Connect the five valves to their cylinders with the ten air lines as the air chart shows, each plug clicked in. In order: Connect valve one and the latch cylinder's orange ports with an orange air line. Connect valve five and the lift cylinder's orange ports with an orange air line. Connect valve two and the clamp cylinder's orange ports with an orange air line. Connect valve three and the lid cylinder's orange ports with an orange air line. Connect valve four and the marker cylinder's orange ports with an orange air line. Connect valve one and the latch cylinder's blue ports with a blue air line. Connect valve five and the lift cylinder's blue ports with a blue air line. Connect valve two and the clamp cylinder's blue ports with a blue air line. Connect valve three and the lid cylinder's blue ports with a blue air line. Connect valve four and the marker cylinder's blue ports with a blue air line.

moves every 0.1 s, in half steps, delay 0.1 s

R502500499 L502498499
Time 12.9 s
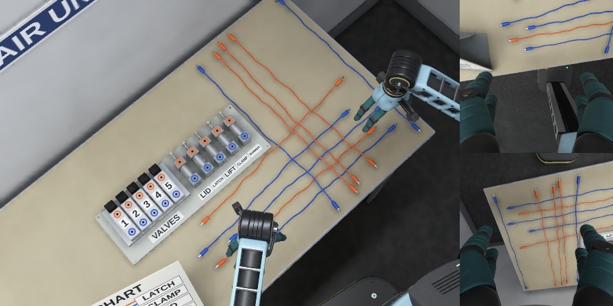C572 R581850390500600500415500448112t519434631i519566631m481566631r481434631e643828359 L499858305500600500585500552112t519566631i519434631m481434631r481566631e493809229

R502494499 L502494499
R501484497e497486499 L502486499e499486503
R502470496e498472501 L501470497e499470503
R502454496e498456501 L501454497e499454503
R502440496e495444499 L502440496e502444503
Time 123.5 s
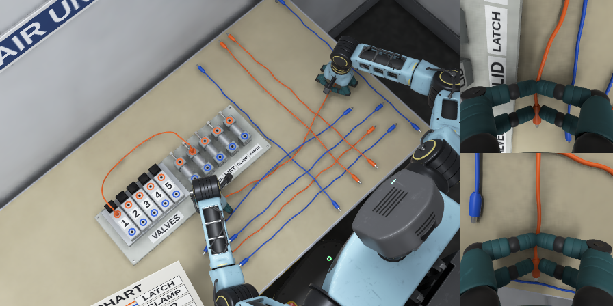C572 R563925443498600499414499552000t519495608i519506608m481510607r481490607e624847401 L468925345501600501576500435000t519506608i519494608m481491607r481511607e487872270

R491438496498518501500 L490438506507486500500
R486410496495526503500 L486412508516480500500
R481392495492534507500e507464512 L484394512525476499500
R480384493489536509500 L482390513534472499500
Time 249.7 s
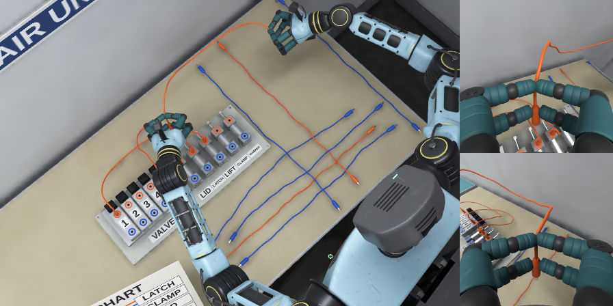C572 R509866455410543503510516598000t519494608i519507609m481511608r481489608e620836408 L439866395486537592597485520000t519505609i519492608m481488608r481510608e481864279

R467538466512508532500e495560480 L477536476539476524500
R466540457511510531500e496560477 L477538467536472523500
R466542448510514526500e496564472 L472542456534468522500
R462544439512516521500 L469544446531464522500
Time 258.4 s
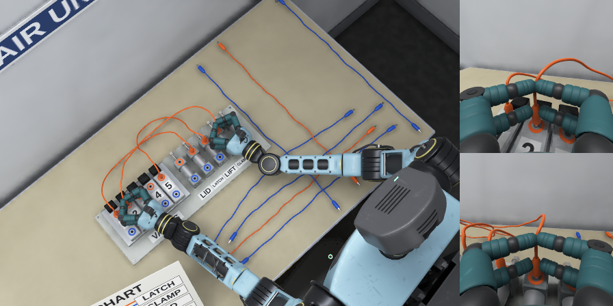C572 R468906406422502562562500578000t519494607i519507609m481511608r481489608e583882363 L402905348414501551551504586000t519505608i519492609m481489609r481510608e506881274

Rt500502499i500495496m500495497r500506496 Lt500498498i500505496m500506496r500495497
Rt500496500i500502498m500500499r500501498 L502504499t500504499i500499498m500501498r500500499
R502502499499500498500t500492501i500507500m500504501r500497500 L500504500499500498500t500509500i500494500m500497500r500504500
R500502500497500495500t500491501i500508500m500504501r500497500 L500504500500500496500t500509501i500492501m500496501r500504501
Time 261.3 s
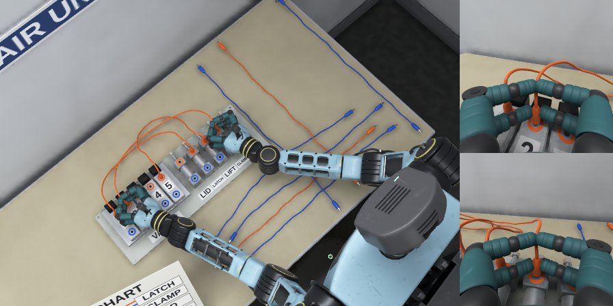C572 R466907407423517561562500578000t519494609i519506609m481511608r481490608e582882360 L401907349415516550551500586000t519505609i519494609m481489608r481510608e511879283

Rm500482484 L498524501
L499522503
R499510503 L499512503
R499508503 L501508502
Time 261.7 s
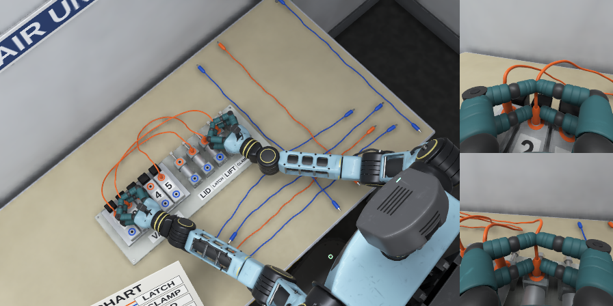C572 R466909407423517561562500578000t519494609i519506609m481511607r481490607e582882360 L401908349415516550550500586000t519505609i519494609m481489608r481510608e509879282

Lr500482484
hold
R501508502
hold
hold
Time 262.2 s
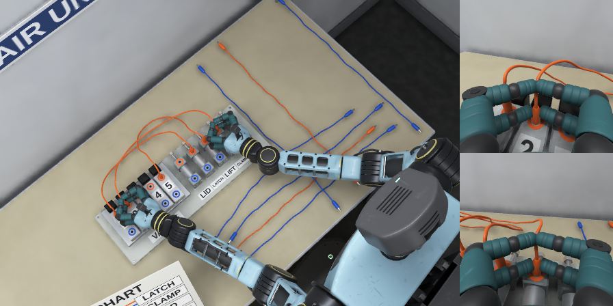C572 R466908407423518561562500578000t519494609i519506609m481511607r481490607e582882360 L401908349415517550551500586000t519505609i519494609m481489608r481510608e510879283

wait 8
Le494504490
Le491504484
Le486506476
R501506502t500513488i500481482m500482485r500517485 L500506500t500487488i500518482m500518484e480508465
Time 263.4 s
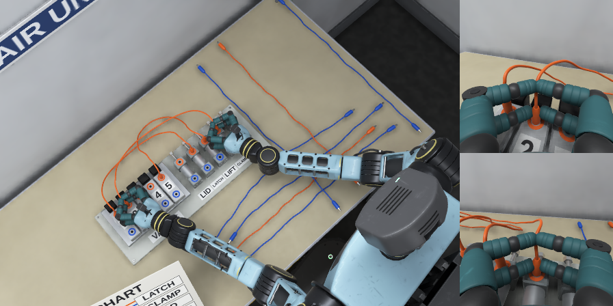C572 R466908407423517561562500578000t519494609i519506609m481511607r481490607e582882360 L401908349415517550551500586000t519505609i519494609m481489608r481510608e510879282

R500502500t500507492i500488488m500488491r500512491 L500504500t500493493i500511489m500513490r500488491e483510466
R502500499t500497497i500501496m500497498r500502498 L502500499t500503498i500499497m500503498r500498498
R509498495t500492500i500508500m500503502r500496502 L509498495t500509500i500492500m500497501r500504501
R516494488t500491501i500509501m500504502r500495502 L519494489t500509501i500491501m500496501r500504501e504514463
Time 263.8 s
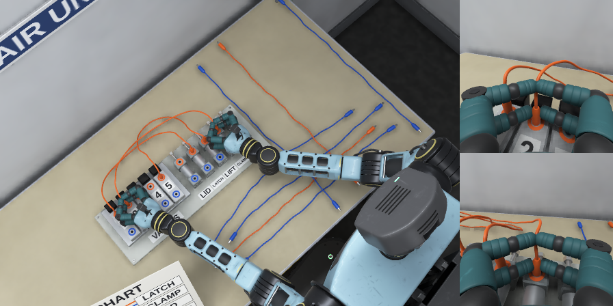C572 R467908407423518561562500578000t519493608i519506608m481511608r481490608e582882360 L401908349415516550550500586000t519506608i519494608m481489608r481511608e508880279

R531488478t500493502i500509502 L534488478t500508501i500491501r500504501e512520445
R543480466502498503500t500497501i500504501 L551478476501502502500t500503501i500496501r500502501e529522442
R551474459502490508500i500501500m500501500 L570472478502504511500i500499500e556524456
R551472459503480510500t500501500 L578470483502508520500t500499500r500499500e578518483
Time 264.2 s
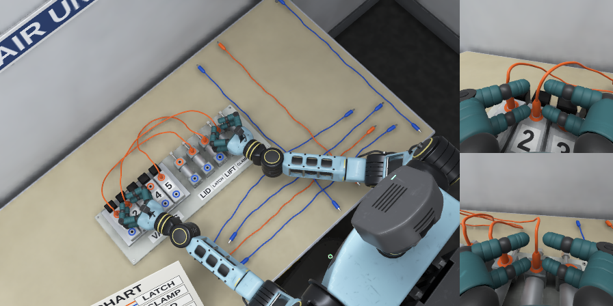C572 R470907404423518561562500578014t519485609i519515609m481515610r481485609e588884358 L404907347415517550550500586015t519516609i519485609m481485609r481515609e510884270

R547474469505468509500r500501500 L572474489498512529500r500499500e558516473
R541478479507460508500 L563478494493516532500m500501500
R539478484508452507500 L559478498489520536500t500499500
R542478485510444506500 L562478499486524540500
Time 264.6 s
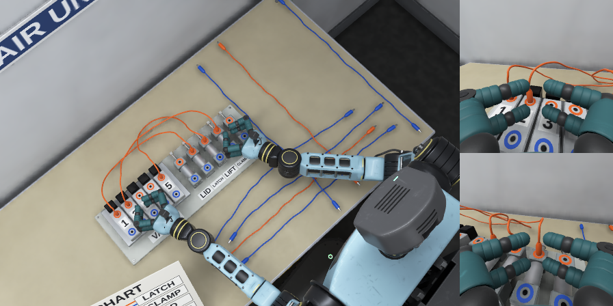C572 R478903398414513550550500586013t519486609i519515609m481515609r481485609e600885361 L416903344416507554555508583014t519515609i519485609m481485609r481515609e519887265

R548474486512438505500m500499500 L564480495484526544500
R555474487515434503500 L568480493481526543500
R564472491518434499500 L571480491477526541500
R571470491519434494500 L574482488473528537500
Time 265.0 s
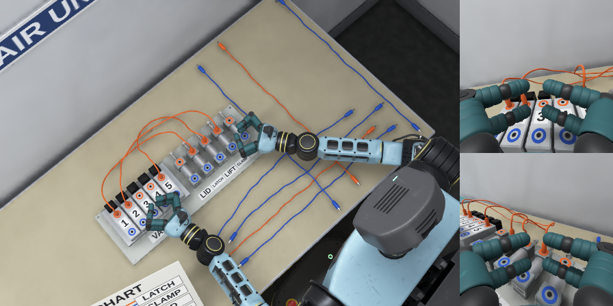C572 R484899395403509521520496598013t519486609i519515609m481515609r481486609e612882370 L426899344424494564561528574013t519514609i519485609m481486609r481514609e512886248

R580466491520438486500 L576484484468530528500
R590464492520440479500 L579486477460532518500
R597464493520446470500 L583486475455534510500
R602468492520452463500 L585488472453538502500
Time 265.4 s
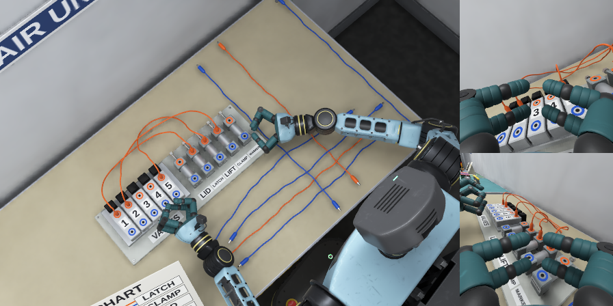C572 R495895393401512491490486598013t519486609i519515609m481514609r481486609e624874380 L437897343434494575564547560013t519514609i519485609m481486609r481514609e514884237

R599474496519460457500 L583494471450540497500
R593480497517466453500 L577502470449540492500
R585486500516474452500 L571510471447540489500
R578492499517478449500 L567514476449542488500
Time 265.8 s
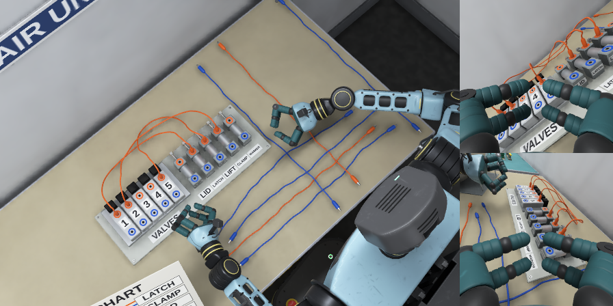C572 R513890392413537468459481589013t519486609i519515609m481514609r481486609e634856393 L453896339454518587574561527013t519514609i519485609m481486609r481514609e531885236

R572496500517484449500 L565518481449542488500
R571502503516486447500 L565520485451544487500
R567508505515490445500 L565522488449544488500
R567512508515492445500 L563526489449544488500
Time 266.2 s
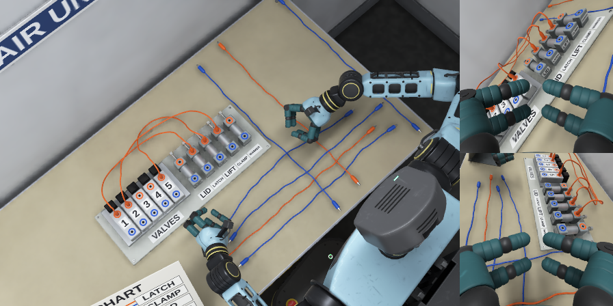C572 R525890391430562464445487583013t519486609i519515609m481514609r481486609e638841399 L465899336476544586581559492013t519514609i519485609m481486609r481514609e529884232

R563514510516494444500 L561528490448544490500
R563518510517496446500 L559530489448542493500
R562520508517498446500 L556532489445542497500
R561522506519498450500 L550534487442538499500
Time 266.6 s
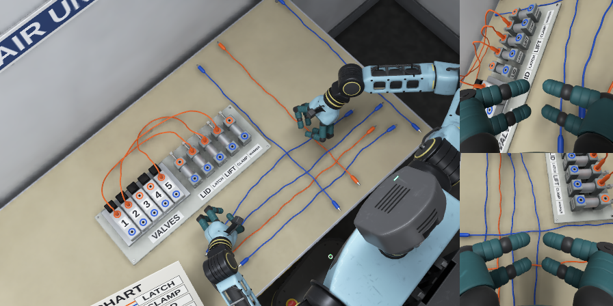C572 R536893393454583468440497580013t519486609i519515609m481514609r481486609e637837401 L476904335499568574577547457013t519514609i519485609m481486609r481514609e518884232

R560524505520498451500 L545538486441534502500
R560526505522498455500 L539538484438530505500
R561526502524498461500 L534540483439526510500
R558528501526498464500 L527540480436522514500
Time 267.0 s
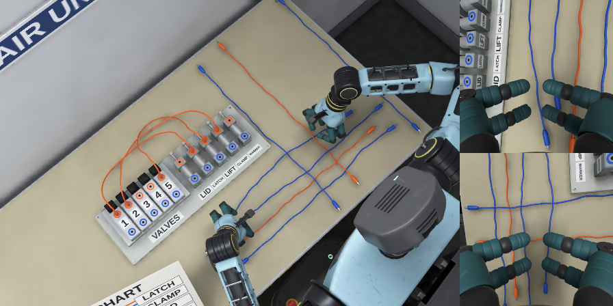C572 R545897394475594475439505579013t519486609i519515609m481514609r481486609e635838402 L484909333510585551567532433013t519514609i519485609m481486609r481514609e507883239

R557532499527500471500 L522544478440516516500
R555536499528504477500 L518548478444508516500
R547540498524506486500 L514550480458500515500
R535538496518506492500 L510546485472498511500
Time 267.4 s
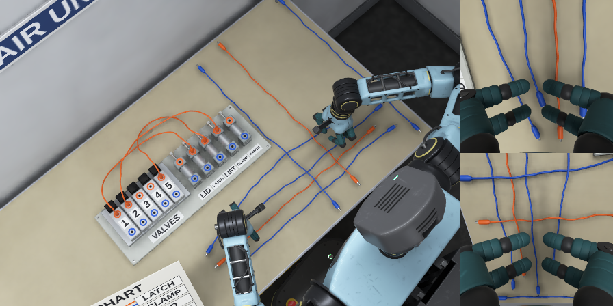C572 R556903394495599491440505580013t519486609i519515609m481514609r481486609e635838402 L488918329507599514556508418013t519514609i519485609m481486609r481514609e500882248

R521530497 L505536488483498507500
hold
hold
R501502497
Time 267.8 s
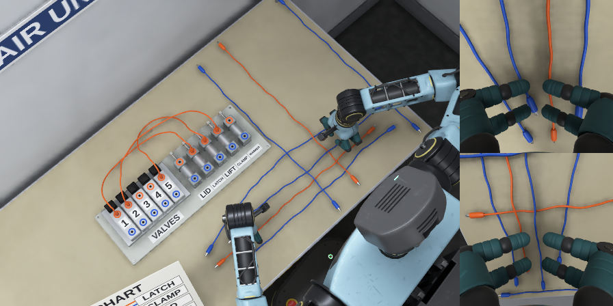C572 R561909394498600498442500581013t519486609i519515609m481514609r481486609e636838401 L489924327501600501557500418013t519514609i519485609m481486609r481514609e500883252

hold
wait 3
R498498497
L498502497
hold
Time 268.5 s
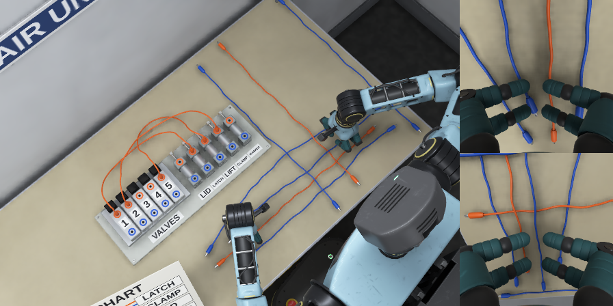C572 R561909394499600499442500581013t519486609i519515609m481514609r481486609e636838401 L489925327501600501557500418013t519514609i519485609m481486609r481514609e500883252

hold
R501500497
hold
hold
B500504505
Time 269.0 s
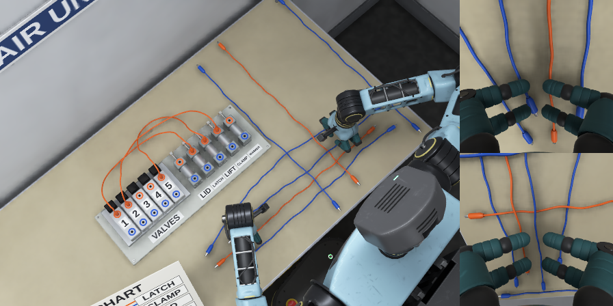C572 R561909394499600499442500581013t519486609i519515609m481514609r481486609e636838401 L489925327501600501557500418013t519514609i519485609m481486609r481514609e500882251

B501513519
B502523533
R492496491502500499500 L495500491 B502527538
B502522529
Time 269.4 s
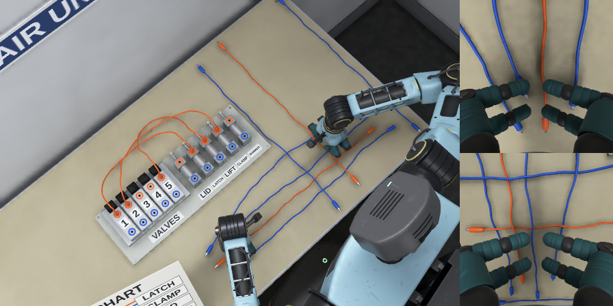C572 R553909390498600498438500578013t519486609i519515609m481514609r481486609e626839400 L484925319501600501561500421013t519514609i519485609m481486609r481514609e499882244

B501510513
hold
hold
hold
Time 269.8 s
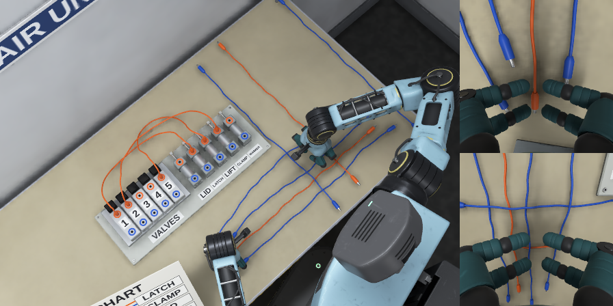C572 R542909384499600499434500575013t519486609i519515609m481514609r481486609e617838399 L478925309501600501565500424013t519514609i519485609m481486609r481514609e497883236

hold
hold
hold
hold
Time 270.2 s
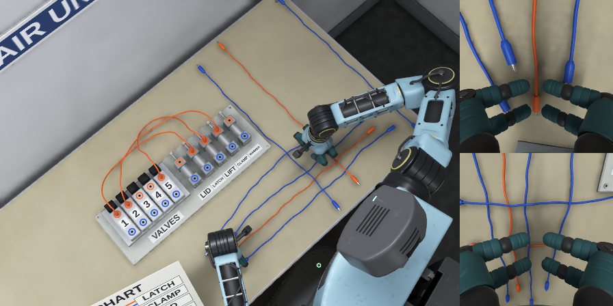C572 R542909384499600499434500575013t519486609i519515609m481514609r481486609e617839399 L478925309501600501565500424013t519514609i519485609m481486609r481514609e497882236

hold
hold
hold
hold
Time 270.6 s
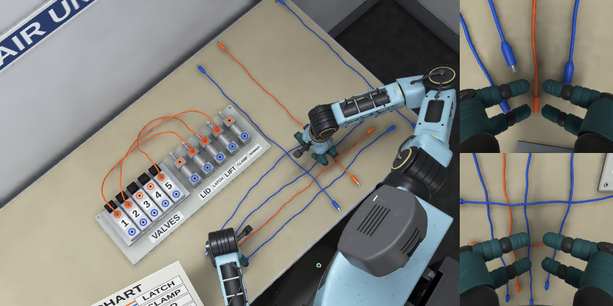C572 R543909384499600499434500575013t519486609i519515609m481514609r481486609e617838399 L479925310501600501565500424013t519514609i519485609m481486609r481514609e497883236

L497506495
L497514495500498500500
L498520497
L499524498
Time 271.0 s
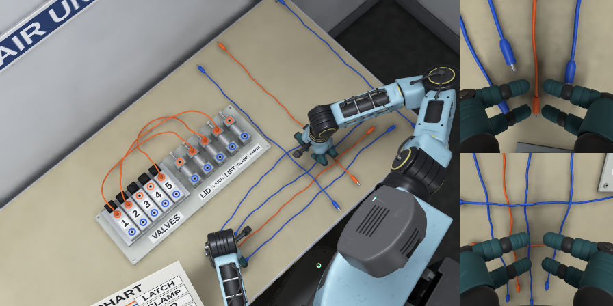C572 R543909384499600499434500575013t519486609i519515609m481514609r481486609e617838399 L478926309501600501566500424013t519514609i519485609m481486609r481514609e497883236

L501524497
L501522497
L501518497
L497514499
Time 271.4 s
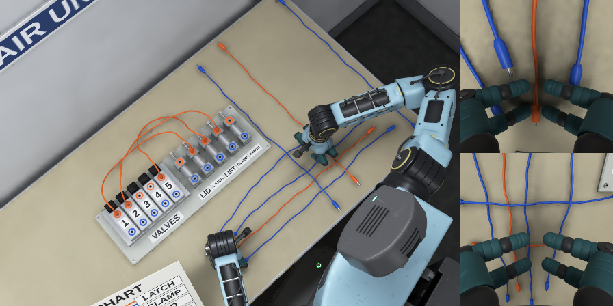C572 R543909384499600499434500575013t519486609i519515609m481514609r481486609e617838399 L478930309501600501566500425013t519514609i519485609m481486609r481514609e498883235

L497510502m500499500
L495510503
hold
hold
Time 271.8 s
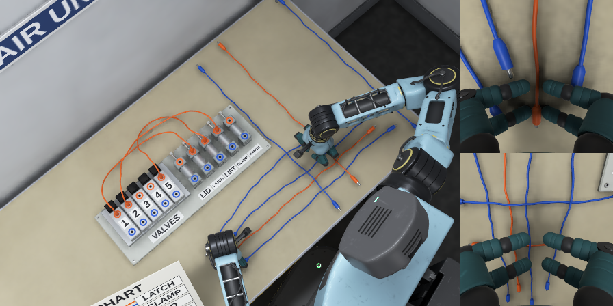C572 R543909384499600499434500575013t519486609i519515609m481514609r481486609e617838399 L478931310501600501566500425012t519514609i519486608m481487608r481514608e498883236

Lm500498502r500501502
hold
Lt500501501i500499501
Lm500497502
